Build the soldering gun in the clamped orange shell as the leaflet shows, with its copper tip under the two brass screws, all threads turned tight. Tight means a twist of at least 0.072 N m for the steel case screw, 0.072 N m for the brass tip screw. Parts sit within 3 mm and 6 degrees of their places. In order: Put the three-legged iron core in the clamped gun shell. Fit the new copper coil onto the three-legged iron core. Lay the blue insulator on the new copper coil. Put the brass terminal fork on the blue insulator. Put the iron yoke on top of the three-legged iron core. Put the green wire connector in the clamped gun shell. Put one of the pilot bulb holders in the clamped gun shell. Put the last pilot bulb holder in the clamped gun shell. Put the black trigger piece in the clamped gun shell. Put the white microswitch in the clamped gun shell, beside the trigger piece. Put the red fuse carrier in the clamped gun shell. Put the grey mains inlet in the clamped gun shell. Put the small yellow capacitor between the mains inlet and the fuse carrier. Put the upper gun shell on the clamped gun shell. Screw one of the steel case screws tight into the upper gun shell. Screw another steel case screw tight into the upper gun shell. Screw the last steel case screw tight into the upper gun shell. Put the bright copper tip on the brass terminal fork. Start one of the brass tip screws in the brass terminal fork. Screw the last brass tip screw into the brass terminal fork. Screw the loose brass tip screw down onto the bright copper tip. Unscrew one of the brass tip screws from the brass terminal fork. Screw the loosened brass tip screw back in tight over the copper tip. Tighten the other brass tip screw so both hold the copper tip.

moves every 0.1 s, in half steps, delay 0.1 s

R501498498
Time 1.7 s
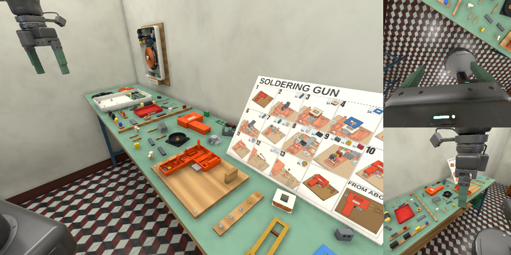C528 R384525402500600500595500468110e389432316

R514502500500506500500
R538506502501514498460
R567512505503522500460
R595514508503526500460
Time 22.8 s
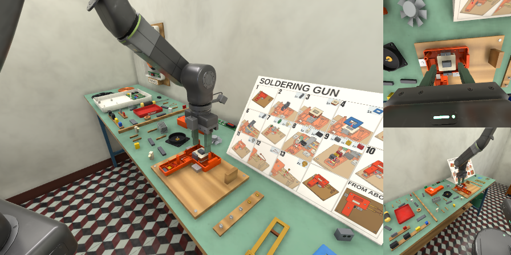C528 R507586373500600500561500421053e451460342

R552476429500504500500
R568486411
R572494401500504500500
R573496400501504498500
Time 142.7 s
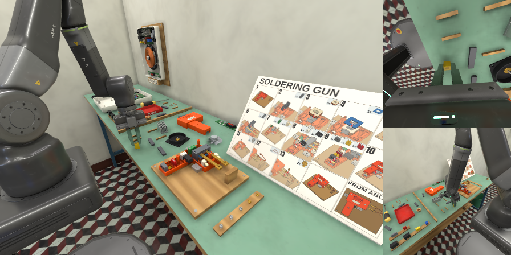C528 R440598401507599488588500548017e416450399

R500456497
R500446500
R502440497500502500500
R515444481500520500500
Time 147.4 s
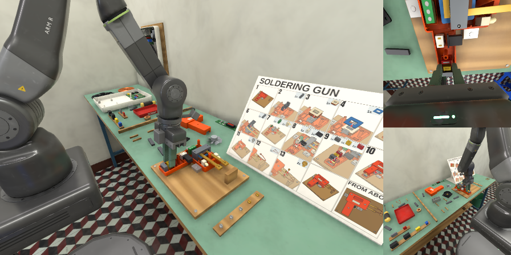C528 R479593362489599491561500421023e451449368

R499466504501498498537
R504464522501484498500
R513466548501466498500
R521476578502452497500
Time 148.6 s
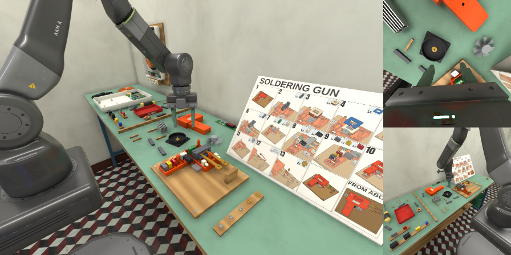C528 R491584412500600494600500504060e442453389

R528504613506438502500
R527512604507438500500
R523520589506440502500
R514526561504448501500
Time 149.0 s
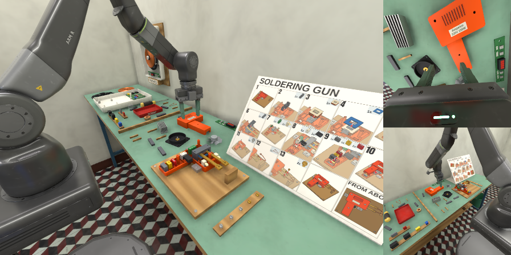C528 R497586436501600498588500548060e445462400

R507528532504458501500
R503518510504476501500
hold
hold
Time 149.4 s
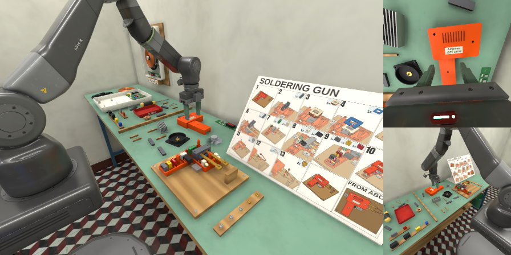C528 R499591442500600500573500568060e447466403

R498498499
R498500499500500500500
R498508496
R499516494
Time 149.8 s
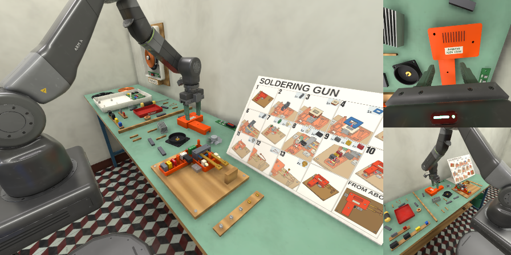C528 R498591442500600500573500568060e447466403

R498528496
R500536497
R498532499
R498520499
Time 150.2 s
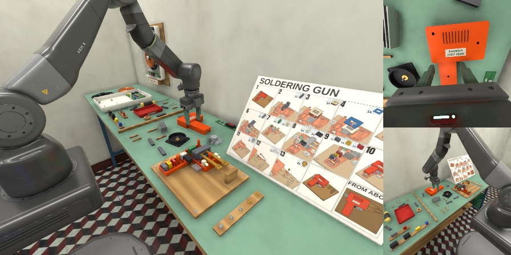C528 R499598442500600500573500568060e449470406

R498510499
R500508497
hold
hold
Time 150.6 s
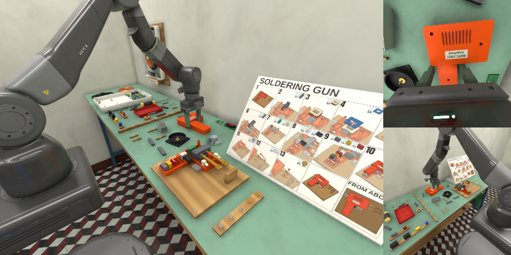C528 R498600442500600500573500568060e449471406

R498498499500500500460
R498498499500500500460
R500498500500500500460
R501498498500500500460
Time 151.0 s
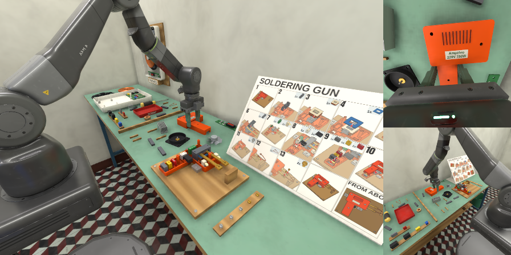C528 R498600442500600500573500568046e449471406

R500498497500500500490
R498498499500500500490
R498498499500500500490
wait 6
R500498497
hold
hold
hold
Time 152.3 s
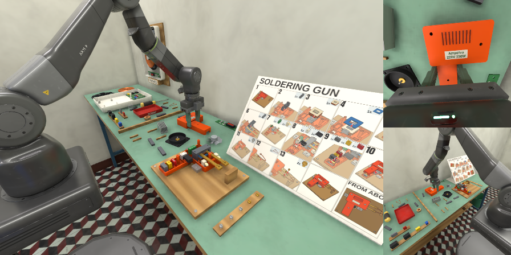C528 R499600442500600500573500568045e449471406

R500488497
R500478497
R500466497
R498456499
R500444500
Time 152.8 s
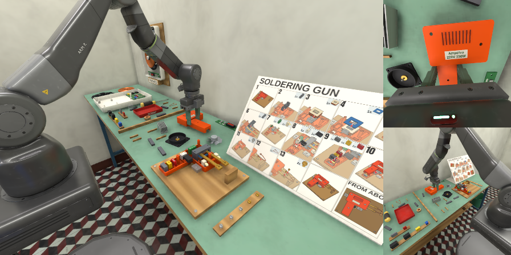C528 R499595442500600500573500568045e448467404

R498438496500502500500
R498440482500520500500
R494448459500540500500
R491462425500556500500
